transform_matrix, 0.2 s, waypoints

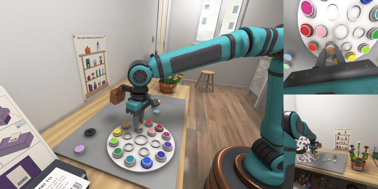R 662 421 63, 0 0 -100, 5 100 0, 28. Camera 414 820 417, 46 -78 -42, -86 -52 2
matrix: -0.999 0.047 0.004 0.662 0.047 0.999 -0.002 0.421 -0.004 -0.002 -1.000 0.063; gripper: 0.028

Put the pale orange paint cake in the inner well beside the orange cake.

matrix: -0.999 0.047 0.004 0.663 0.047 0.999 -0.002 0.421 -0.004 -0.002 -1.000 0.049; gripper: 0.000
